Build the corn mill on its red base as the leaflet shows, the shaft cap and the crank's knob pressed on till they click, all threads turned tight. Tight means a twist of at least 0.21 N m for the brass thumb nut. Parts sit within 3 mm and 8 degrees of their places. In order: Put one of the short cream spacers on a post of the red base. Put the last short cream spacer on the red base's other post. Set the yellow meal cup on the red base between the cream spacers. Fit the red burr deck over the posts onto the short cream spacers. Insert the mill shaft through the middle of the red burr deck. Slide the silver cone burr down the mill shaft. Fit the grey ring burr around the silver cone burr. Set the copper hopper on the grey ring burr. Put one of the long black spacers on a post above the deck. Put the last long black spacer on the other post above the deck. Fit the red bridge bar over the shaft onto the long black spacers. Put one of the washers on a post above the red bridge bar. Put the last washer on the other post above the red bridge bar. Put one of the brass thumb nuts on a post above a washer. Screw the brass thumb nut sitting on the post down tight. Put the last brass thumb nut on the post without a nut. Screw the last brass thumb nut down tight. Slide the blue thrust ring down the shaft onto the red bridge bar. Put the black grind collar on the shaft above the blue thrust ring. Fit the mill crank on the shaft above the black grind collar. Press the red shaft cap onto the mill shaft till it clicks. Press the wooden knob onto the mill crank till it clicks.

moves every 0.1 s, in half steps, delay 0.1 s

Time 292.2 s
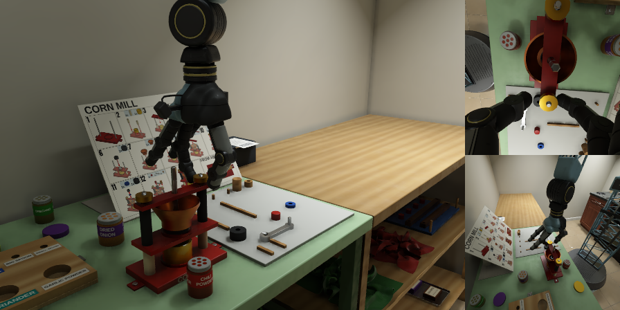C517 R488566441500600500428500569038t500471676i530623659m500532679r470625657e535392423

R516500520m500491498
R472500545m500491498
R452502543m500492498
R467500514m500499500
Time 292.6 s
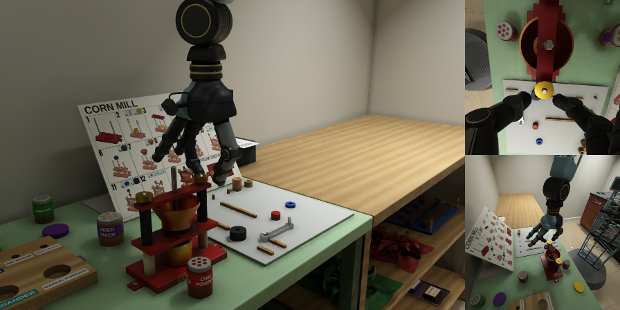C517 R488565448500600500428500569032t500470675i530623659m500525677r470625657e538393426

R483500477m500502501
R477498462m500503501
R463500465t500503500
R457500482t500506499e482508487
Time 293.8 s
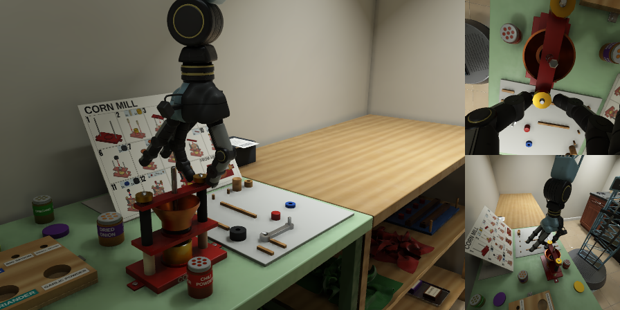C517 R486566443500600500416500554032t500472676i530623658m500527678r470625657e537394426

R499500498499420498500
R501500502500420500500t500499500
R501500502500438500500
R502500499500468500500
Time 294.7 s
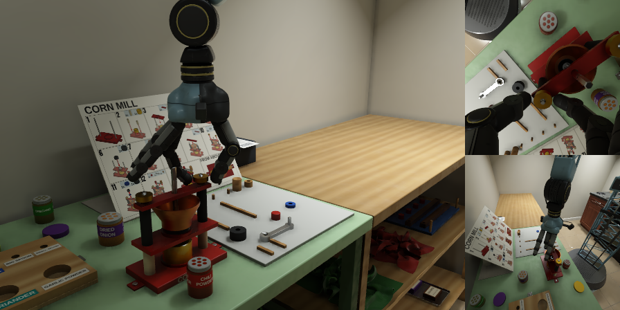C517 R486566443500600500400500493034t500470676i530623658m500527678r470625657e543396434

Rt500505500
Rt500505500i500502498m500501500
Rt500503499i500502498m500494498r500499501
Rt500514495i500499500m500477491r500495505
Rt500526488i500497503m500458479r500493506
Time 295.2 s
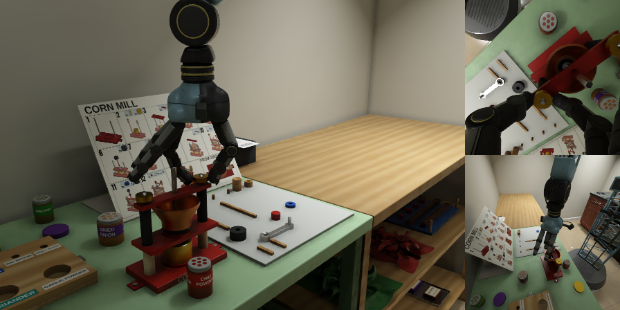C517 R486566443500600500400500493027t500475676i530622660m500526678r470624657e543396434

Rt500534482i500494505m500447468r500493506
R500500496500502500500i500493505r500492506
R500498494499518498500t500533483i500493505r500492506
R500498494499536498500t500532484i500494504m500450470r500492506
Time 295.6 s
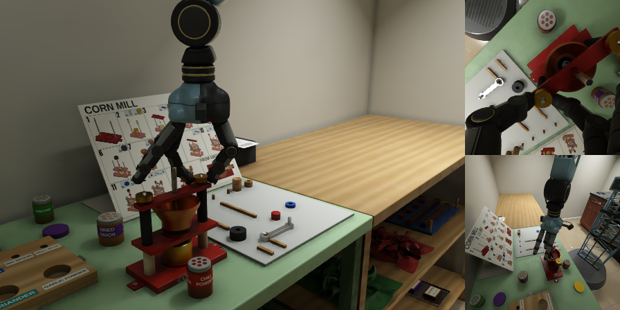C517 R486566444499600501400499496022t500478675i530613666m500523678r470615665e543396434

R498498494499548498500i500493505m500451471r500492505
R499498496499550498500t500531485i500493505m500453472r500492505
R499498496499552498500t500530486i500495503m500454474r500494504
R499498496500552500500t500529486i500501499r500493504
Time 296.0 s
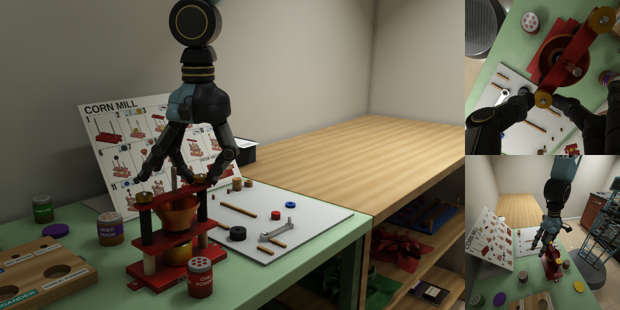C517 R486566443500600500404500527021t500478675i530606671m500522677r470605671e540395430

R496498495500554500500m500455475r500496502e487494483
R496498495500554500500
R496498495500554500500t500528487r500498501
R495498493500554500500
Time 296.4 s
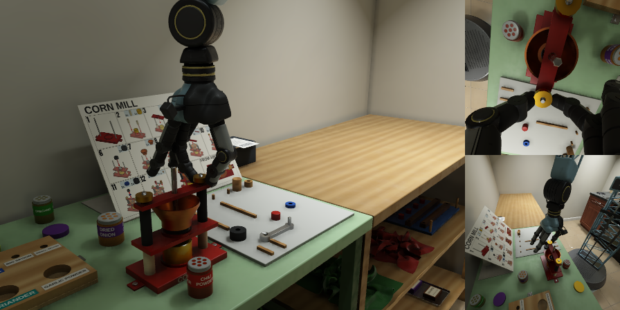C517 R487566444500600500420500560020t500478675i530603674m500521677r470601674e537394427

R492498490498552501500i500505497m500460477r500497501
R490498491498550501500t500526488m500462479
R488498492500534500500t500525489m500463480r500498501
Rt500524489m500464481r500497501
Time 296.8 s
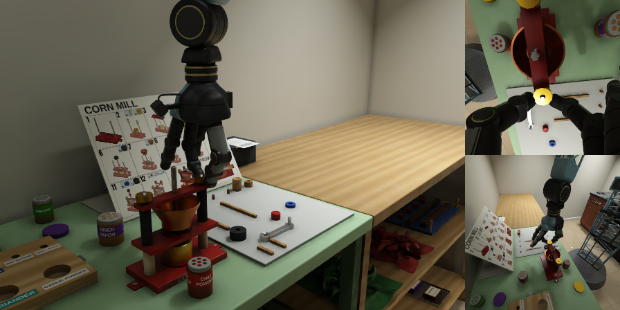C517 R488566444500600500445500583018t500478675i530607671m500519677r470597675e535393423

hold
hold
Rt500512495m500481492r500501500
R486498490t500501500m500499500
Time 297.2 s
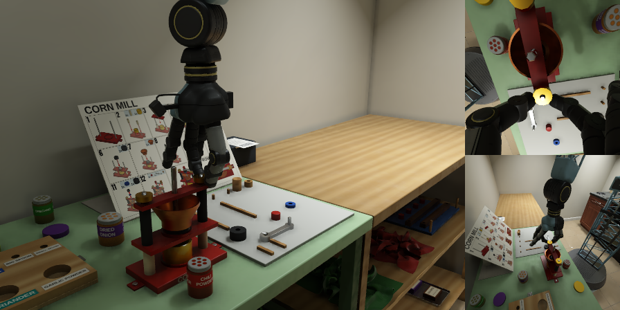C517 R488566444501600500446500584018t500478675i530608671m500519677r470594676e534393422

Rt500499500m500501500
hold
Rt500501499
Rt500500499m500498499
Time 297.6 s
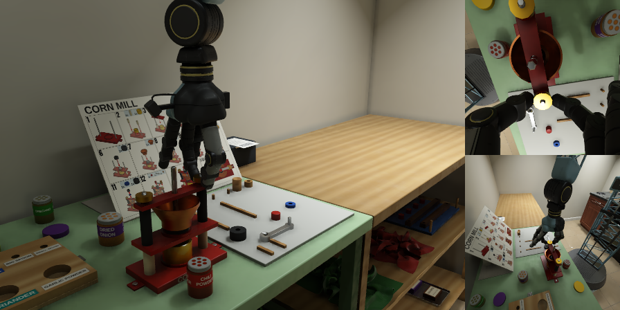C517 R486566443500600500447500585025t500475675i530608671m500524678r470596676e533393421

Rt500498499m500501499
R501500502t500498499
hold
hold
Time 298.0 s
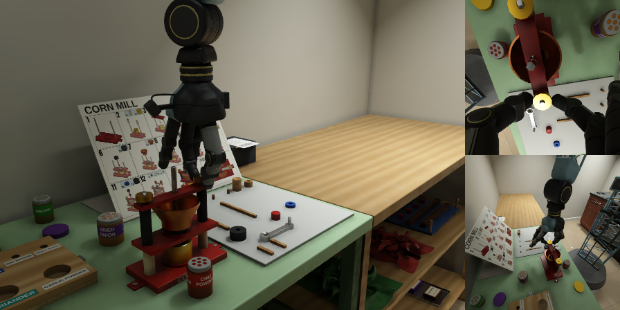C517 R486566443500600500447500585028t500473674i530608671m500524677r470596676e533393421

R499498498
hold
hold
Rt500500501i500508495m500501501r500513493
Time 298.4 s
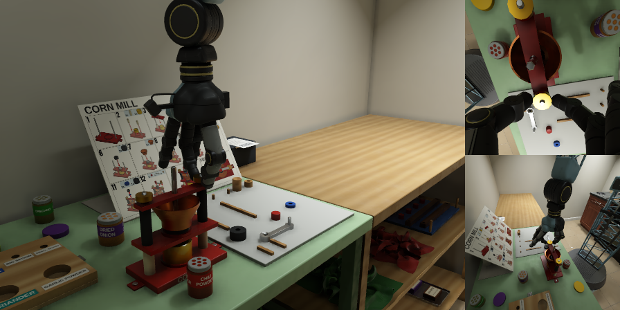C517 R486566443500600500447500585029t500473674i530608671m500524677r470596676e533393421

R503500501500488500500t500499501i500511492m500502501r500517490
R502500499500470500500t500498501i500509493m500502501r500516490
R500500500500456500500i500506495r500514490
R501500502500452500500t500499501i500505496r500513490
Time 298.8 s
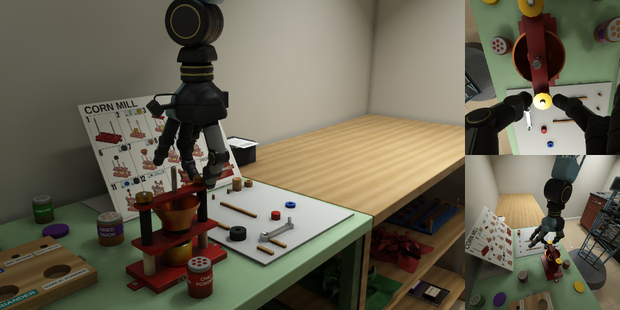C517 R486566443500600500436500577031t500471675i530616665m500526678r470613667e534393422

R500500500500462500500m500501500
R502500499500480500500i500505496
R500500500i500505495r500502498
Ri500505496
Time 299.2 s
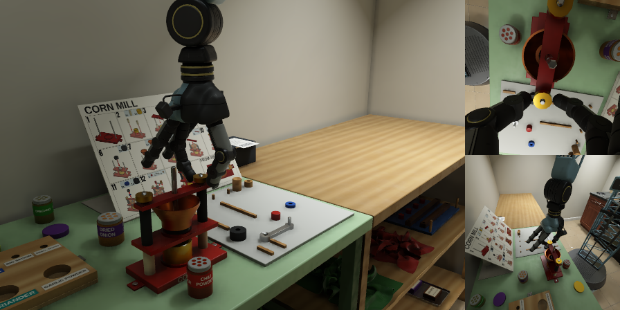C517 R486566443500600501421500561033t500471676i530621661m500527678r470623658e536394425

Ri500505496r500501499
Rt500502500i500504496m500499500
Rt500505500m500495500
Rt500505500
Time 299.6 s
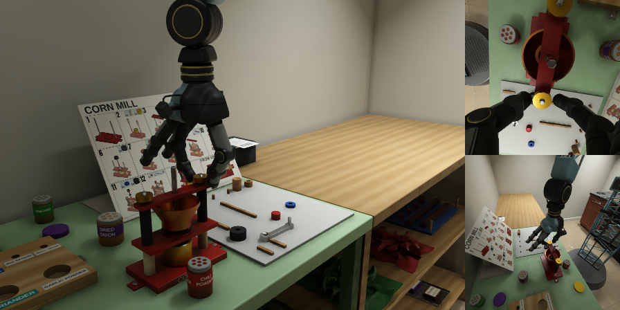C517 R486566443500600500421500562032t500472676i530624658m500527678r470624657e536394425

Rt500505500m500495500
Rt500506498m500492497
Rt500520492i500495504m500471487r500494505
Rt500531485i500493506m500454474r500493506
Rt500534483i500492506m500452471r500492506
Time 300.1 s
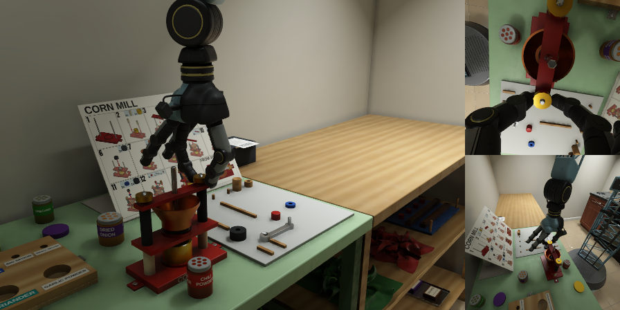C517 R486566443500600500421500562023t500476676i530622659m500522677r470622660e536394425

R499498498500504500500t500535483i500492506m500451471r500492506
R499498498498524501500t500534483i500492506r500492506
R499498498498542501500i500492505r500492505
R497498499500536500500i500492505m500452471r500492505
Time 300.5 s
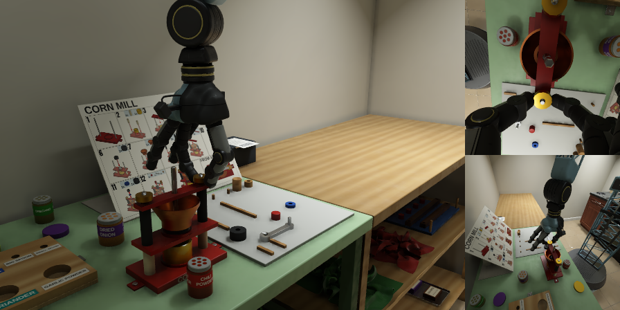C517 R486566443500600500427500569022t500476675i530612667m500522677r470612667e536394425

Rt500533484i500492505m500453472r500492505
R494498496t500532485i500492505m500455474r500492505
Rt500531485i500492504m500456475r500492504
Ri500491504r500494503
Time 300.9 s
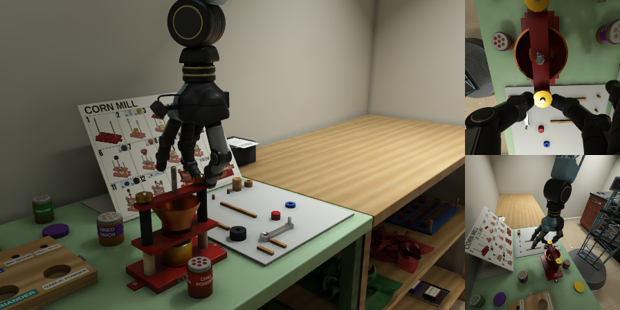C517 R487566444500600500436500577021t500477675i530602673m500521677r470602673e534393423

R494498496500490500500t500530486m500457476r500495502
R494498496500468500500r500496502
R494498496498452501500
R493498494498446501500t500529487m500458477
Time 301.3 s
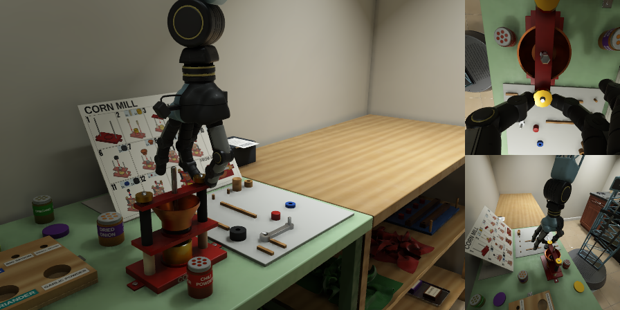C517 R487566444500600501426500567020t500478675i530595676m500520677r470596676e535394424

R493498492498456501500t500527487m500459478
R492498490500474500500t500526488m500461479
Rt500525488m500462480
Rt500524489m500463481
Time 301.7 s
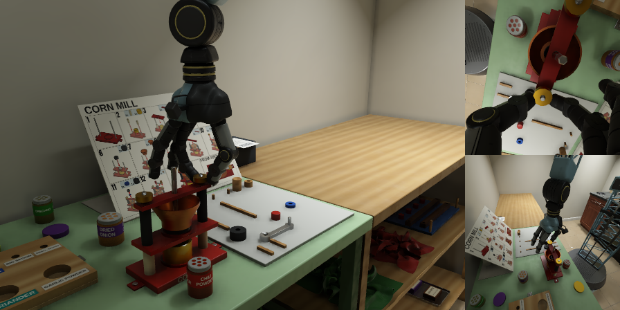C517 R487566444500600500412500548019t500478675i530595676m500520677r470595676e538394427

Rm500464481
R494498489498494501500m500464482
R493498488498478501500e512504515
R493498488498464501500e516506520
R493498488498468501500t500523490m500465482e511504513
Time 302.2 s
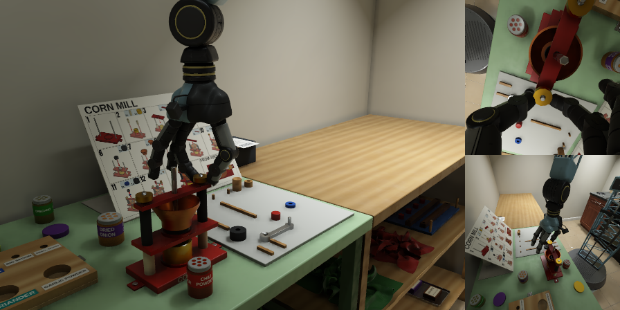C517 R487566444500600500410500544019t500478675i530595676m500520677r470595676e538395428

Re504502505
R495498487
hold
hold
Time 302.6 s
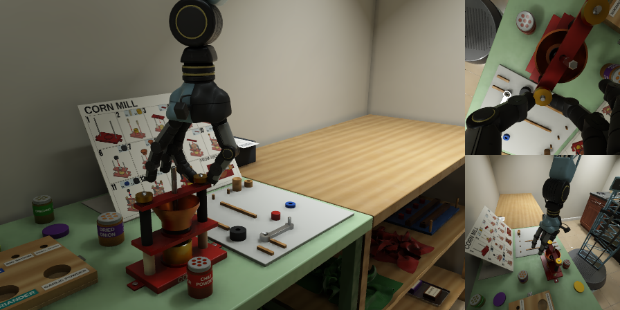C517 R486566445500600500405500531019t500478675i530595676m500520677r470595676e540395430

Rt500512496m500481493
Rt500499500m500499500
Rm500501500
R496500489500500500500
Rt500501499m500499499
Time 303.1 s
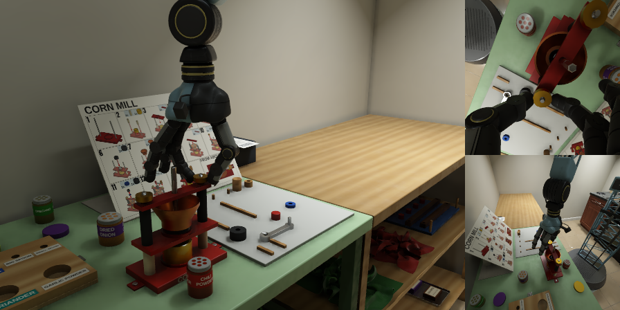C517 R486566443500600500405500531026t500475676i530595676m500524678r470595676e540395430

Rt500501499i500502499m500499499r500502499
Rt500498499m500502499
R500500500
hold
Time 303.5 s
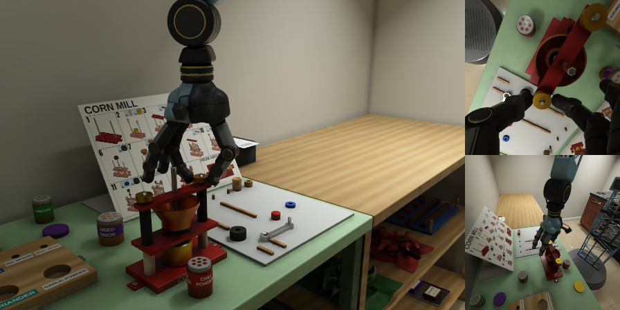C517 R486566443500600500405500531029t500473675i530596675m500525677r470596676e539395429

hold
hold
hold
R501498497t500500501i500511495m500500501r500511494
Rt500499501i500519490m500501501r500517490
